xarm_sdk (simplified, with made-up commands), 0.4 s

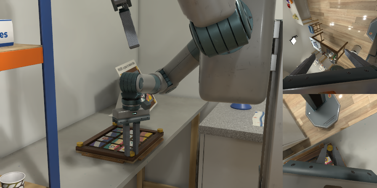R 384 -132 42, 0 0 -100, 70 72 0, 23. L 273 262 518, -41 65 -64, -1 -70 -71, 128. Base. Camera 35 999 539, 26 -94 -23, -96 -27 1
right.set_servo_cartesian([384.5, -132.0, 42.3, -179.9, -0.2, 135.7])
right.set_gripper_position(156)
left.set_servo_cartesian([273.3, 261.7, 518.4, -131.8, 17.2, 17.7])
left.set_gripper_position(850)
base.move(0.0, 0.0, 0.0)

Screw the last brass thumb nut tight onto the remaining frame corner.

right.set_servo_cartesian([384.5, -132.5, 42.5, -179.9, -0.3, 132.5])
right.set_gripper_position(0)
left.set_servo_cartesian([273.1, 261.6, 518.6, -131.8, 17.2, 17.7])
base.move(0.0, -0.1, 0.0)
